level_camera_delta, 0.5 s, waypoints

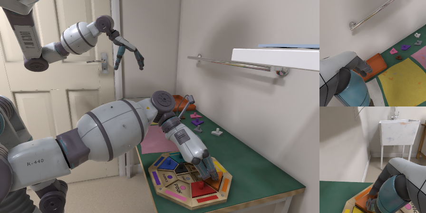R 163 348 444, 57 82 3, 11 -5 -99, 0, tips 23 43 153, 24 72 155, 9 55 81. L -172 113 1042, 0 100 0, -96 0 -29, 119, tips 21 14 152, 30 -130 154, 6 -130 154. Base. Camera 1128, 1 31 95, 100 -3 0

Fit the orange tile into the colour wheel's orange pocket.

R503504500505500509501t501510497i502488496m500500498 L500500500 B500500500
